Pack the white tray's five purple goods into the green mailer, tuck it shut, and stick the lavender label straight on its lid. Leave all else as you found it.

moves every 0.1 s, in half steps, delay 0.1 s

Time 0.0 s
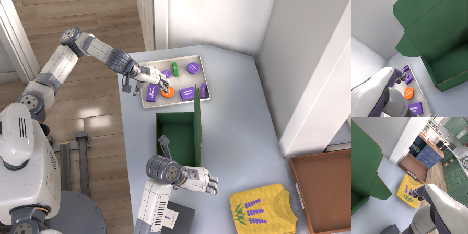C561 R521840378500600500599500515096t515488623i521606624m504606625r487607622l472604602e473834306 L483859477500600500401500485096t515512623i521394624m504394625r487393622l472396602e409850528

hold
R500498500 L500498500
R500492500e500492500 L500492500e500492500
R500484500e500484500 L500484500e500484500
R500476500e500476500 L500476500e500474500
R500468500e500468500 L500468500e500468500
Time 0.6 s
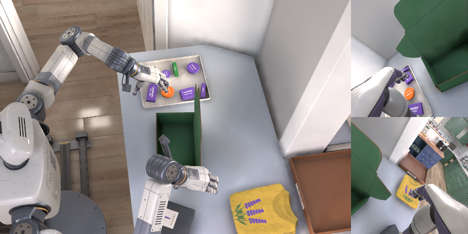C561 R521838378500600500599500515096t515488623i521606624m504606625r487607622l472604602e473831306 L483856477500600500401500485096t515512623i521394624m504394625r487393622l472396602e409847528

R500460500e500460500 L500460500e500460500
R500452500e500454500 L500452500e500456500
R498446499e499450502 L500446500e501452498
R500448500e499452502 L500448500e504454500
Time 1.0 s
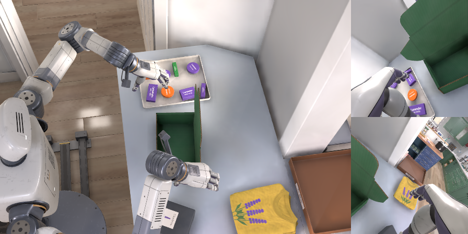C561 R521829378500600500599500515096t515488623i521606624m504606625r487607622l472604602e473823307 L483848477500600500401500485096t515512623i521394624m504394625r487393622l472396602e409839527

R500456500e499458502 L500458500e503460499
R500464500e500464500 L500464500e500464500
R500466500e500466500 L500466500e500466500
R500468500e500466500 L500466500e500466500
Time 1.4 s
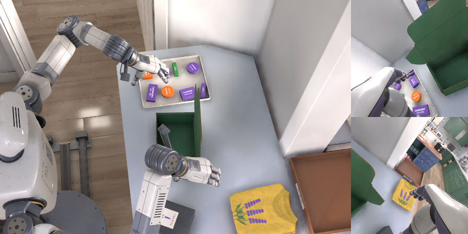C561 R521821378500600500599500515096t515488623i521606624m504606625r487607622l472604602e473815307 L483840477500600500401500485096t515512623i521394624m504394625r487393622l472396602e409831527

R500468500e500468500 L500468500e500468500
R500470500e500468500 L500468500e500468500
R500468500e500468500 L500468500e500468500
R500468500e500468500 L500468500e500468500
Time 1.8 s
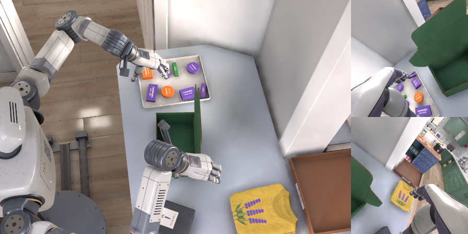C561 R521815378500600500599500515096t515488623i521606624m504606625r487607622l472604602e473809307 L483833477500600500401500485096t515512623i521394624m504394625r487393622l472396602e409825527

R500466500e500468500 L500468500e500468500
R500468500e502468501 L500468500e500468500
R500460500e500460500 L500460500e500460500
R500460500e500458500 L500460500e500458500
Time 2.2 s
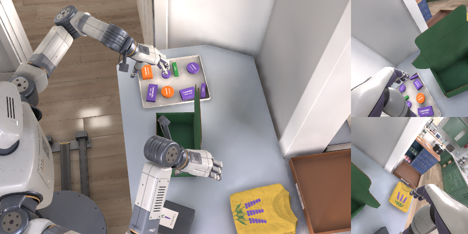C561 R521808378500600500599500515096t515488623i521606624m504606625r487607622l472604602e473802307 L483827477500600500401500485096t515512623i521394624m504394625r487393622l472396602e410818527

R500462500e500462500 L500462500e497460501
R500464500e500462500 L500462500e500462500
R500464500e500462500 L500462500e500462500
R500464500e500462500 L500464500e500464500
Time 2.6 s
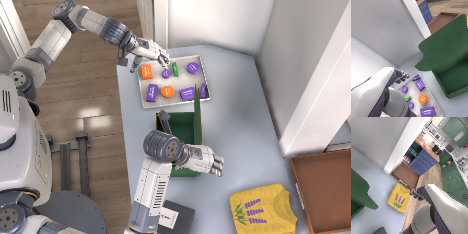C561 R521800378500600500599500515096t515488623i521606624m504606625r487607622l472604602e473794307 L483819477500600500401500485096t515512623i521394624m504394625r487393622l472396602e409810527

R500462500e500462500 L500462500e500462500
R500462500e500462500 L500462500e500462500
R500460500e500462500 L500460500e500462500
R500462500e500462500 L500464500e500462500
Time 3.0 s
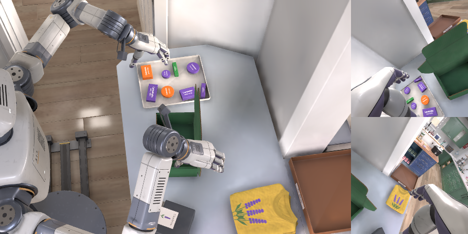C561 R521793378500600500599500515096t515488623i521606624m504606625r487607622l472604602e473787307 L483812477500600500401500485096t515512623i521394624m504394625r487393622l472396602e409803527

R500460500e500460500 L500460500e500462500
R500460500e500460500 L500460500e500460500
R500458500e500458500 L500458500e500458500
R500460500e500460500 L500460500e500460500
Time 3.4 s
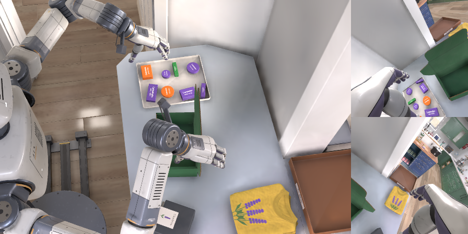C561 R521785378500600500599500515096t515488623i521606624m504606625r487607622l472604602e473779307 L483804477500600500401500485096t515512623i521394624m504394625r487393622l472396602e410795527

R500460500e500460500 L500460500e500460500
R500460500e500460500 L500460500e500460500
R500462500e500460500 L500462500e498460499
R500460500e500460500 L500460500e500460500
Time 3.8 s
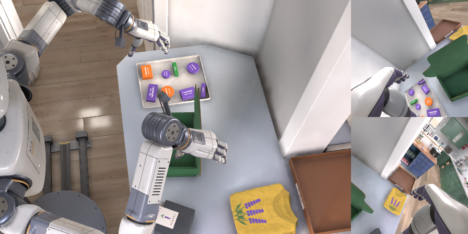C561 R521777378500600500599500515096t515488623i521606624m504606625r487607622l472604602e473771307 L483796477500600500401500485096t515512623i521394624m504394625r487393622l472396602e409787527

R500458500e500460500 L500458500e500460500
R500458500e500460500 L500458500e500460500
R500460500e500460500 L500460500e498460499
R500462500e500460500 L500462500e497460501
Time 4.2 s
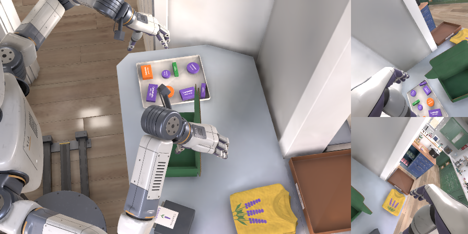C561 R521769378500600500599500515096t515488623i521606624m504606625r487607622l472604602e473763307 L483788477500600500401500485096t515512623i521394624m504394625r487393622l472396602e410780527

R500462500e500460500 L500462500e497460501
R500460500e500460500 L500460500e500460500
R500460500e500460500 L500460500e500460500
R500462500e500460500 L500462500e500460500
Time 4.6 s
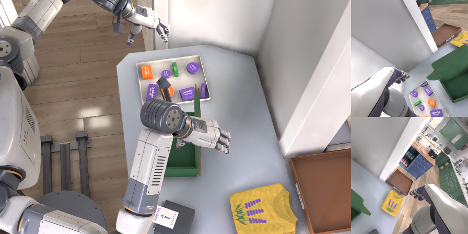C561 R521762378500600500599500515096t515488623i521606624m504606625r487607622l472604602e473756307 L483780477500600500401500485096t515512623i521394624m504394625r487393622l472396602e409772527

R500468500e501464498 L500468500e497464501
R500476500e500470496 L500476500e495466502
R500484500 L500484500
hold
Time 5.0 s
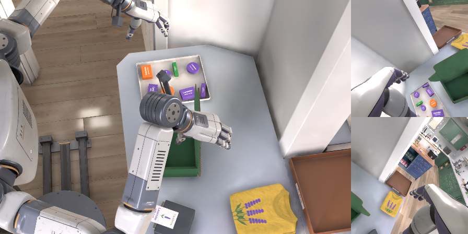C561 R521756378500600500599500515096t515488623i521606624m504606625r487607622l472604602e473750306 L483775477500600500401500485096t515512623i521394624m504394625r487393622l472396602e409765528

hold
hold
hold
hold
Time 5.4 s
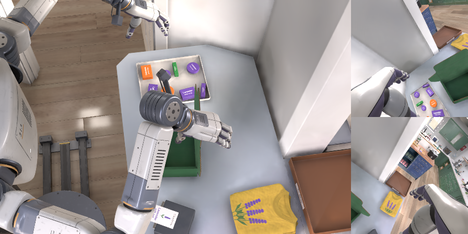C561 R521755378500600500599500515096t515488623i521606624m504606625r487607622l472604602e473750306 L483774477500600500401500485096t515512623i521394624m504394625r487393622l472396602e409765528

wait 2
L501502498
L505506498500502500500
L509512495498504499500e506514496
L514518493498506499500e505524498
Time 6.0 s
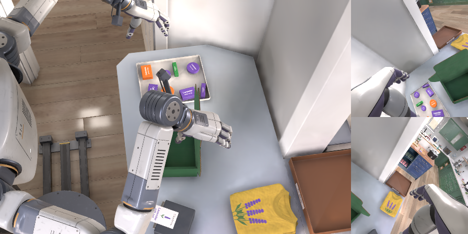C561 R521755378500600500599500515096t515488623i521606624m504606625r487607622l472604602e473749306 L483775477500600500401500485096t515512623i521394624m504394625r487393622l472396602e409766527

L515524491499508497500e506530496
L517530490497508497500e510534491
L520536489497508497500e507542492
L522542489494510498500e506548490
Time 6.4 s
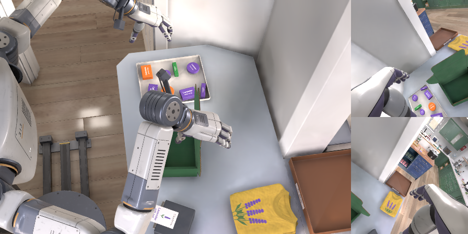C561 R521755378500600500599500515096t515488623i521606624m504606625r487607622l472604602e473749306 L486780475502600498400502490096t515512623i521394624m504394625r487393622l472396602e411773526

L523548490495510496500e505552487
L522552489495510496500e502560486
L521558491495508496500e498566484
L519562495493506495500e490572481
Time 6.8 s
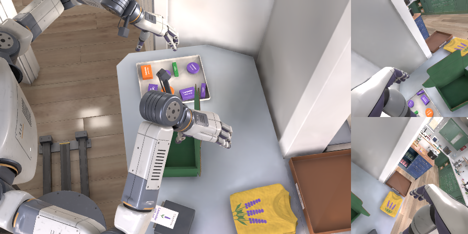C561 R521755378500600500599500515096t515488623i521606624m504606625r487607622l472604602e473749306 L491789473504600495400503497096t515512623i521394624m504394625r487393622l472396602e411784523

L517568500493506495500e482576480
L513574505493504495500e477578476
L507580509493502495500e469578475
L503582514495498496500e461578474
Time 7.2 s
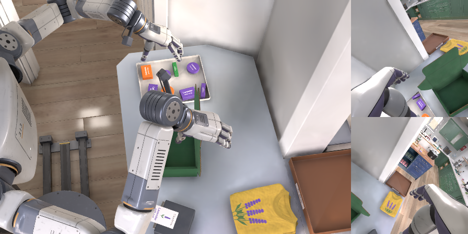C561 R521755378500600500599500515096t515488623i521606624m504606625r487607622l472604602e473749306 L494803473506599490400506500096t515512623i521394624m504394625r487393622l472396602e407800519

L496586520497496497500e453574472
L489590528498494499500e445572469
L482592534498494499500e439568469
L476592538500492500500e435562469
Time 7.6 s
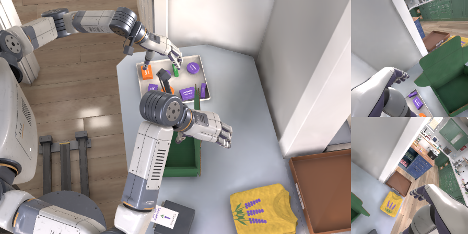C561 R521755378500600500599500515096t515488623i521606624m504606625r487607622l472604602e473749306 L493820477508599487400508498096t515512623i521394624m504394625r487393622l472396602e397814513

L468592543502490501500e431556468
L462588547505490504500e429546467
L455586549507490505500e428540469
L450582549507490505500e428532471
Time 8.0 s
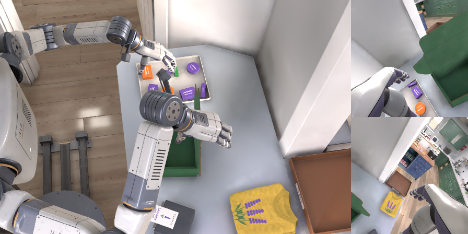C561 R521755378500600500599500515096t515488623i521606624m504606625r487607622l472604602e473749306 L487837486507599489401507492096t515512623i521394624m504394625r487393622l472396602e383823507

L447578546507488505500e431526472
L447570546509490506500e435520474
L449562542508490507500e443514475
L450552538508492507500e450510480
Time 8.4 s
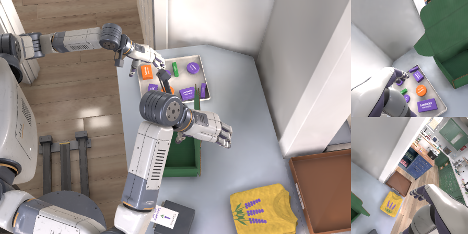C561 R521755378500600500599500515096t515488623i521606624m504606625r487607622l472604602e473749306 L476852495505600494401504485096t515512623i521394624m504394625r487393622l472396602e370828502

L457542532508494507500e457506483
L462534526507496505500e465506486
L473524519505496504500e474502490
L480518511e481502493
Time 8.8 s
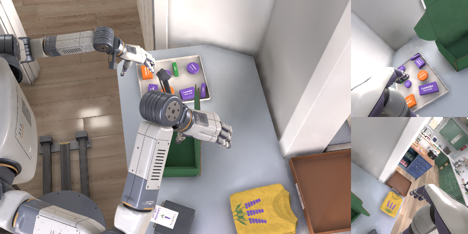C561 R521755378500600500599500515096t515488623i521606624m504606625r487607622l472604602e473749306 L468860501501600499402501481096t515512623i521394624m504394625r487393622l472396602e362829499

L491508507502498501500
hold
hold
hold
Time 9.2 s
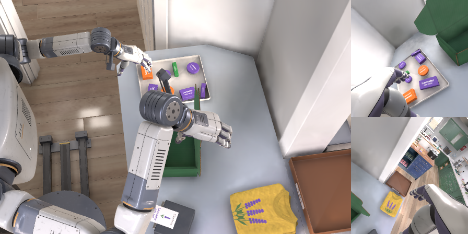C561 R521755378500600500599500515096t515488623i521606624m504606625r487607622l472604602e473749306 L466862502500600500402500480096t515512623i521394624m504394625r487393622l472396602e361829499

B500502495
B500509484
B500518468
B500527453
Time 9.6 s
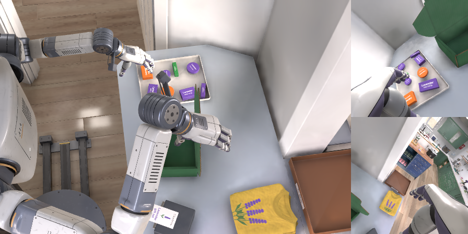C561 R520755373500600500599500511096t515488623i521606624m504606625r487607622l472604602e469749305 L471862501500600500401500484096t515512623i521394624m504394625r487393622l472396602e366829503

B498533441
B496537433
B495539429
B493539429
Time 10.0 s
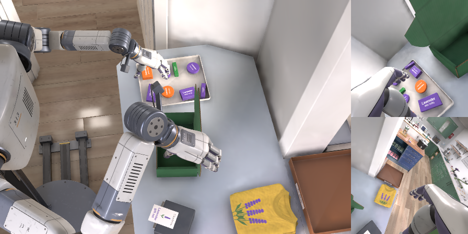C561 R511755361500600500600500492096t515488623i521606624m504606625r487607622l472604602e448749303 L487862495500600500400500503096t515512623i521394624m504394625r487393622l472396602e384829516

B491536434
B491530443
B492524454
B494515469
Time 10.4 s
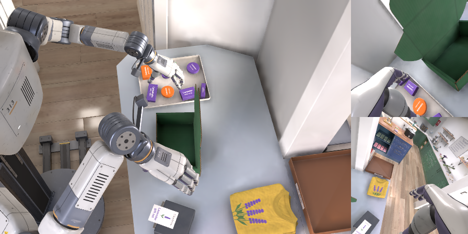C561 R498755351500600500597500474096t515488623i521606624m504606625r487607622l472604602e426749304 L498862487500600500402500521096t515512623i521394624m504394625r487393622l472396602e400829525

B497507486
hold
hold
hold
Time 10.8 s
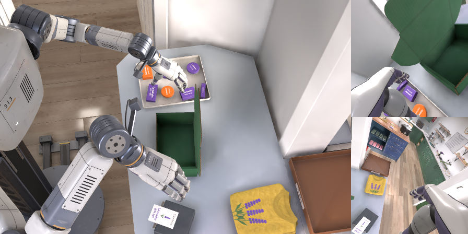C561 R496755349500600500596500472096t515488623i521606624m504606625r487607622l472604602e423749304 L499862485500600500403500523096t515512623i521394624m504394625r487393622l472396602e403829526

L500500500
hold
hold
hold
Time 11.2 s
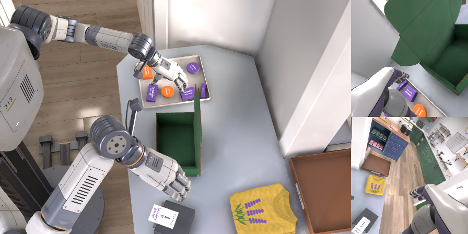C561 R496755349500600500596500472096t515488623i521606624m504606625r487607622l472604602e423749304 L499862485500600500403500523096t515512623i521394624m504394625r487393622l472396602e403829526

hold
hold
R500502504502500501500
R500504511506498500500
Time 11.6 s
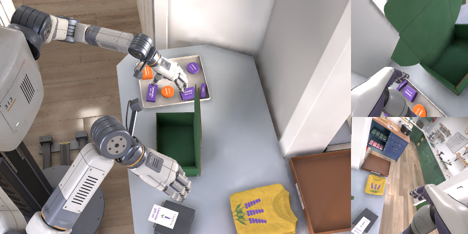C561 R496755349500600500596500472096t515488623i521606624m504606625r487607622l472604602e423749304 L499862485500600500403500523096t515512623i521394624m504394625r487393622l472396602e403829526

R501510520513494501500e499506497
R500514528519492501500e496510494
R500516537525490503500e496512494
R498518547533490505500e496512494
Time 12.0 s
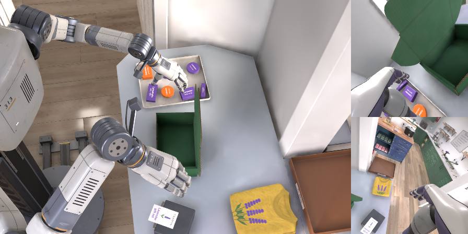C561 R496758355498599512597504477096t515488623i521606624m504606625r487607622l472604602e423751304 L499862485500600500403500523096t515512623i521394624m504394625r487393622l472396602e403829526

R495516554539490505500e496514494
R491514565546488508500e493518491
R487508570553488508500e493520491
R485500576560490511500e493524491
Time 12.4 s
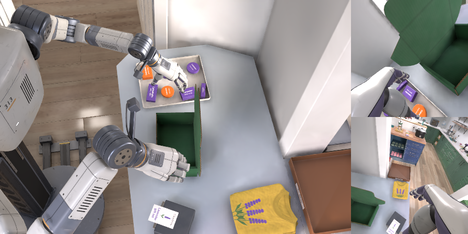C561 R495760368492591540598514487096t515488623i521606624m504606625r487607622l472604602e421754302 L499862485500600500403500523096t515512623i521394624m504394625r487393622l472396602e403829526

R480492576566492514500e491526490
R478478577572494518500e486528486
R475464572579498523500e486528486 Le498496499
R478448565586502528500e486530486
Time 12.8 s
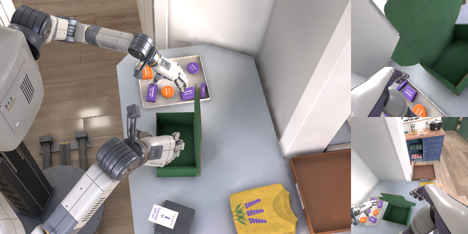C561 R490755385481562576596528502096t515488623i521606624m504606625r487607622l472604602e419759300 L499862485500600500403500523096t515512623i521394624m504394625r487393622l472396602e402828526

R482436549590504534500e483532484
R492420531595508538500e482532486
R505414509598512546500e480534485
R519410486600516551500e481536488
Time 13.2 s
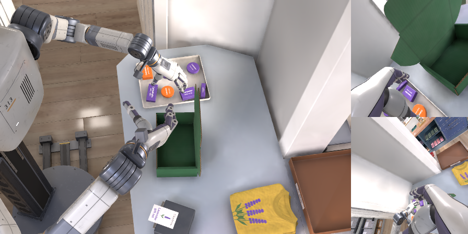C561 R488738393478500597587545520096t515488623i521606624m504606625r487607622l472604602e416765297 L499862485500600500403500523096t515512623i521394624m504394625r487393622l472396602e403829526

R536420465601518560500e484538491
R556434458603516576500e494540500
R583464465613508599500e513548516
R607504481622498620500e533556535
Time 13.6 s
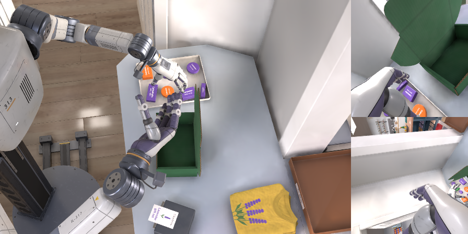C561 R499722385505432574564559549096t515488623i521606624m504606625r487607622l472604602e415773297 L499862485500600500403500523096t515512623i521394624m504394625r487393622l472396602e402829526

R625552494625492634500
R625596505623488640500
R614636516619486643500
R596670530618486645500
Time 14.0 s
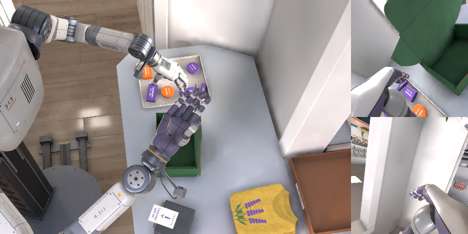C561 R525738382574433512511530595096t515488623i521606624m504606625r487607622l472604602e423785307 L499862485500600500403500523096t515512623i521394624m504394625r487393622l472396602e403829526

R570692545613488643500
R545698548608494638500
R527684530602504632500
R512660503595514622500e500536526
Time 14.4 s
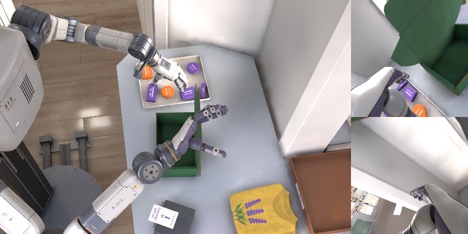C561 R537778389598519496511463592096t515488623i521606624m504606625r487607622l472604602e426797318 L499862485500600500403500523096t515512623i521394624m504394625r487393622l472396602e403829526

R500636478587522611500e496522511
R489616470580526601500e493518506
R478604474575526597500e491520505
R470588484569526590500e491518505
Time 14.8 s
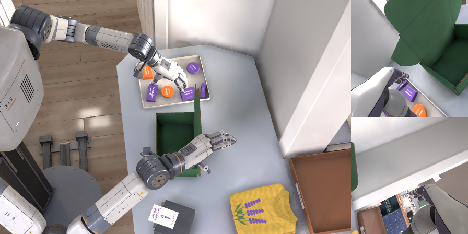C561 R534805385562578512559444558096t515488623i521606624m504606625r487607622l472604602e425801320 L499862485500600500403500523096t515512623i521394624m504394625r487393622l472396602e403829526

R465576486562526581500e490516503
R464564483554528574500e488514497
R462556476548526567500
R464544471543524558500
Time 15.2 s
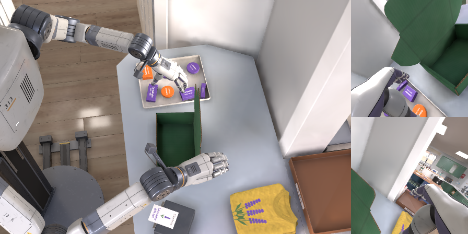C561 R525819383522590538591467525096t515488623i521606624m504606625r487607622l472604602e423804319 L499862485500600500403500523096t515512623i521394624m504394625r487393622l472396602e403829526

R468534468538522550500
R471528471532520543500
R477520476525516534500
R483516483517514526500
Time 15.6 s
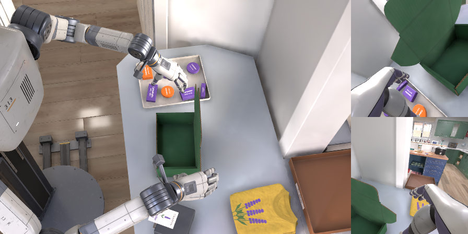C561 R519825378502582557599492507096t515488623i521606624m504606625r487607622l472604602e419807318 L499862485500600500403500523096t515512623i521394624m504394625r487393622l472396602e403829526

R487510488512510518500
hold
R497502497
hold
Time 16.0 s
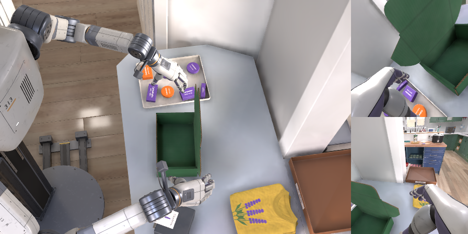C561 R517826377499579561600500503096t515488623i521606624m504606625r487607622l472604602e418808317 L499862485500600500403500523096t515512623i521394624m504394625r487393622l472396602e403829526

R500500500
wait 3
Li501500500r500516501l500505502
Li502500500m501500500r500543492l502529507
Li502500500m502500500r502562465l506558491
